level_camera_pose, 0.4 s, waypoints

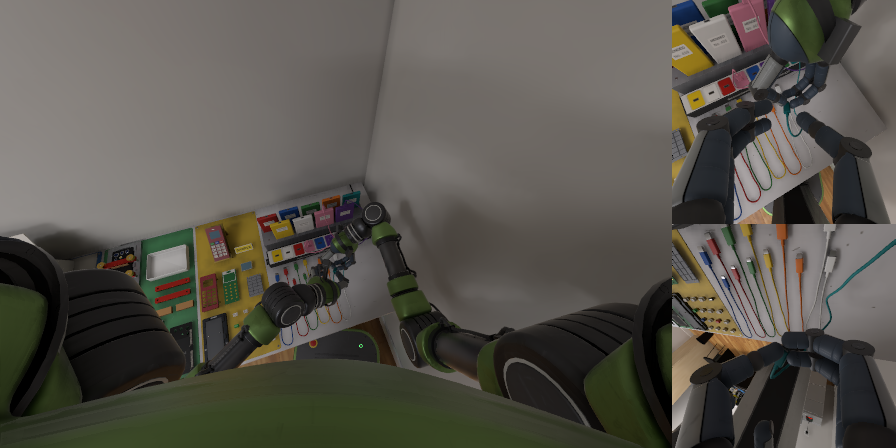R -4 812 265, -28 88 -39, 91 37 19, 0, tips 0 -9 129, 12 6 129, -12 10 131. L -16 735 223, 14 76 63, 97 3 -25, 26, tips 0 22 146, 12 -21 147, -12 -21 147. Base. Head 3 62. Camera 953, 0 88 47, 100 0 0
R499703316472588461591537519000t500500500i500500500m500500500 L496684306514576563597503475026t500500500i500500500m500500500 B500500500 E500500

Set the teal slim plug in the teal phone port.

R498700316463570439591541492000t500503498m500497498 L496685307515576563597502475027t500501500m500499500
